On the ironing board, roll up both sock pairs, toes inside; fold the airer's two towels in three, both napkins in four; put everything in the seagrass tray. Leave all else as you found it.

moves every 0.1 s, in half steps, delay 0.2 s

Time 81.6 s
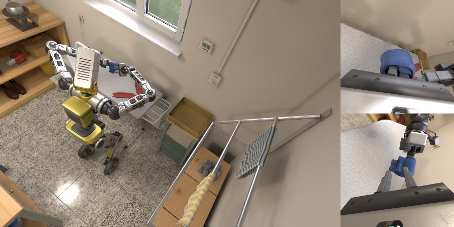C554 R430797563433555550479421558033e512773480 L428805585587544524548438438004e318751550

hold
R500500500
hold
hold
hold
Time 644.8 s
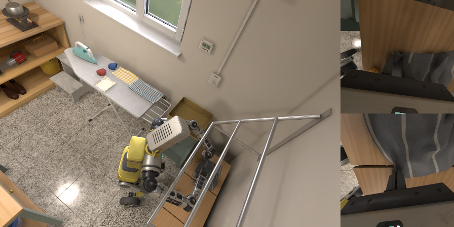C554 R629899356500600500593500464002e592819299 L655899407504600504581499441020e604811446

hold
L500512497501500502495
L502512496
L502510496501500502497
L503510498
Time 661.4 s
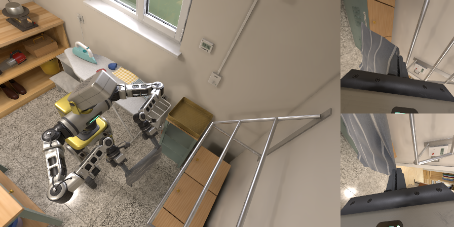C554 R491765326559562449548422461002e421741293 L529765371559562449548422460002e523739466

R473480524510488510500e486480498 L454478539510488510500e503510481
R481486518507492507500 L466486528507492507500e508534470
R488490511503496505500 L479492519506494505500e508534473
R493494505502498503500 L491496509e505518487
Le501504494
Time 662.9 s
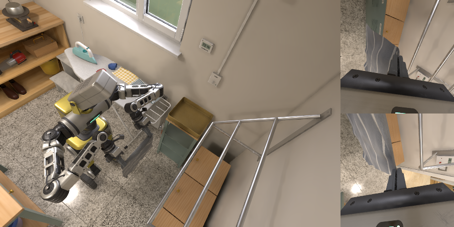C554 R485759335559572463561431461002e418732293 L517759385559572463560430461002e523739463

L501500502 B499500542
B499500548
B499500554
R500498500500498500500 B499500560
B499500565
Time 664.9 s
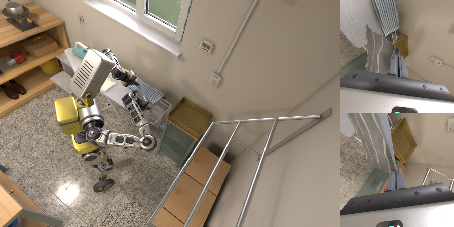C554 R513759440562572532564431533002e514732358 L486759493562572532564430532002e425739537

B499500571
B499500567
B499500563
R502500499 B499500558
B499500552
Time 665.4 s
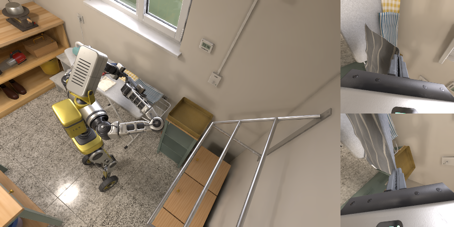C554 R502759467551572547553431549002e524732389 L461759511551572547553430548002e390739537

L502500499 B499500546
B499500540
B500500534
B500500527
R502500499 B500500520
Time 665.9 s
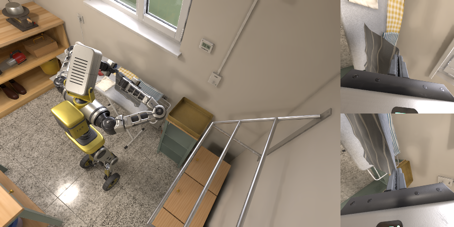C554 R491759482542572555544431557002e527732411 L443759518542572556544430557002e367739531

L502498499 B500500513
R500500497
L502500499
hold
hold
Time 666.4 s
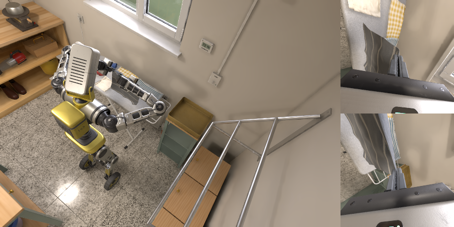C554 R487759486539572558540431559002e527732419 L438759520539572558541430559002e359739528

hold
hold
hold
R499500498
R495500493498504501500 L495500493498504501500
R491498487498508501500e493478505 L491498487496510501500
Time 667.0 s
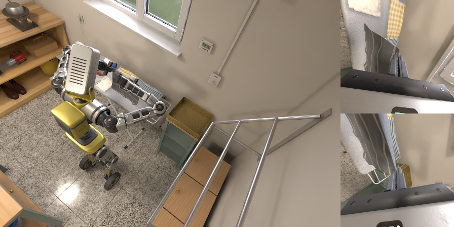C554 R487759486539572558541431559002e527732418 L438759520539572558541430559002e360739528

R486498480497506502500e493472500 L486500480494510502500
R484500477492502503500e496478498 L482500478493508505500
R483504475492498506500e494474492 L483502475491506509500
R482504474490498507500e496470488 L483504475490508510500
R481506472489498508500e495482493 L482508474488510511500
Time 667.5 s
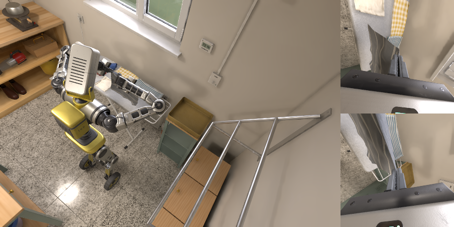C554 R484759482539575553544434560002e525728419 L435759516541575552547434559002e357739528

R481510472487500509500e497494500 L482510474486510512500
R482514474485500510500 L484514477485512513500
R483516475485498510500 L484516477483512514500
R485520479485498510500 L485520479484512516500e490498500
R486524480485498510500 L487524482485512518500e489488498
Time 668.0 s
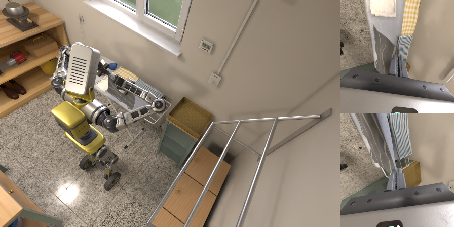C554 R479761475532583545548445568002e525724417 L430761509537585538559447561002e355739528

R489528484485498510500 L490528485486512515500e490496497
R491530487489498508500 L491530487489510512500
R493532490492500506500 L493532490492508510500
R494532492493500505500 L494532492495506506500
R495534493 L497534495
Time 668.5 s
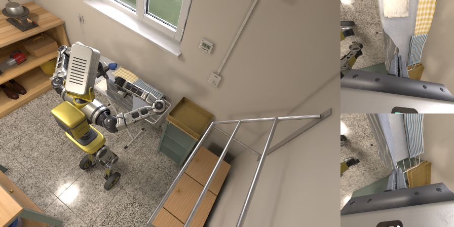C554 R476768470525590535551457574002e526727418 L427768505528593524571463560002e353739527

R498532497 L498534497498500501500
R499532498 L499532498
R500530500 L500528500
R500526500 L501524502
R501520502 L500520503
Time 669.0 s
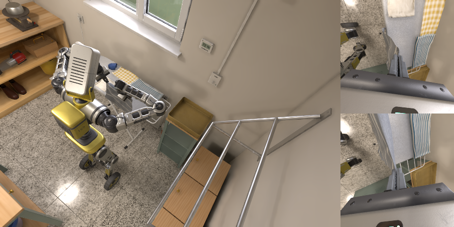C554 R475777469523591533552459575002e526731419 L427777504526594521573466560002e352743528

L500512503
L500504500
R500500500
hold
hold
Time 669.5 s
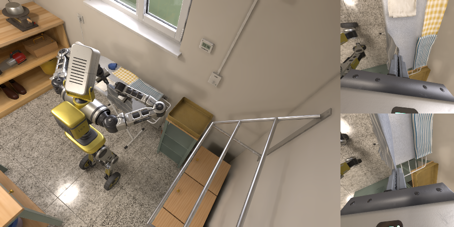C554 R475780469523591533552460575002e527734419 L427780504527594521573466560002e351746527

hold
hold
hold
hold
hold
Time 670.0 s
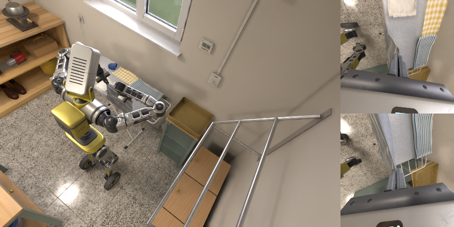C554 R475780469523591533552459575002e527734419 L427780504527594521573466560002e352746527

hold
hold
R506500508 L503500505502498499500
R513500515502500499500 L508500511
R517500520503500498500 L511500516503498498500
R516500523505500497500 L515500521504496495500
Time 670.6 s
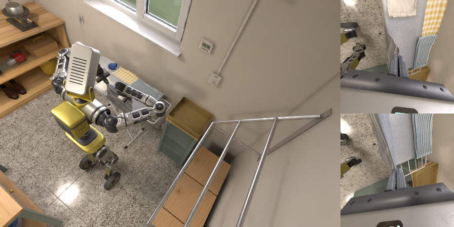C554 R475780470523591533552459575002e527734419 L427780504527594522572465560002e352746527

R518498526505500497500 L517500525505494494500
R519498528505500497500 L518498529505492494500
R521498530507500495500e500494497 L521498530507492493500
R521498530507500495500 L522498531509492491500
R522498531507500495500 L522498531509490491500
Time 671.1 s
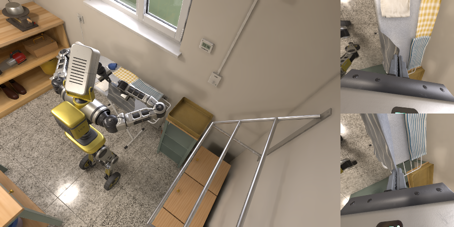C554 R480780476526589537551455574002e527735418 L431780510529592527568460562002e352746528

R523500533505500497500 L522498531509490491500
R523500533505500497500 L523500533509490491500
R522500531507500495500 L523500533507490493500
R522500531507500495500 L522500531507490493500e508496501
R521502530507500495500 L521502530507492493500e506498501
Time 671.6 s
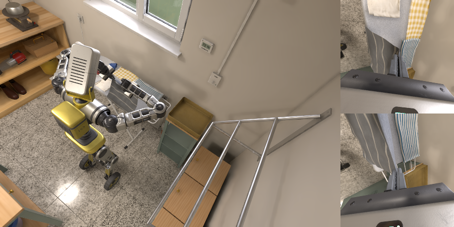C554 R486780485529587541549450571002e527735418 L437780519533587536559451564002e354748528

R517502525505500497500 L517502525507494495500
R515502521505500497500 L514502520505494497500
R509500513 L509500513
hold
hold
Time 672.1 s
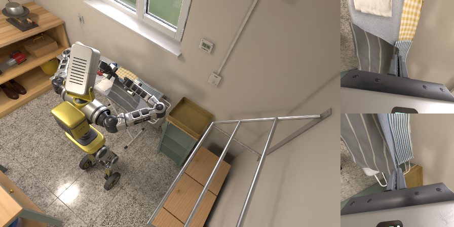C554 R491780492532583545547445568002e527737419 L442780526535583543552444565002e357748528

hold
hold
hold
hold
hold
